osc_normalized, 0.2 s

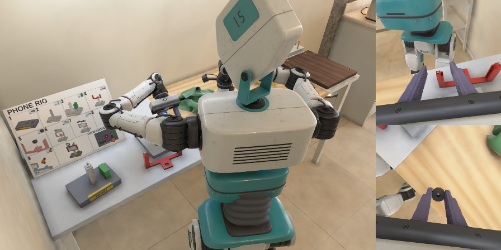R 413 2 113, 0 0 -100, 93 -37 0, 29. L 310 215 119, -78 -31 -54, -37 93 0, 55. Base. Camera -632 285 954, 76 -9 -64, -12 -99 0

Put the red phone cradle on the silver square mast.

[0.000, 0.000, 0.000, 0.000, 0.000, 0.000, 0.99, -0.042, -0.024, -0.141, 0.000, 0.000, 0.000, 0.13, 0.000, 0.000, 0.000]
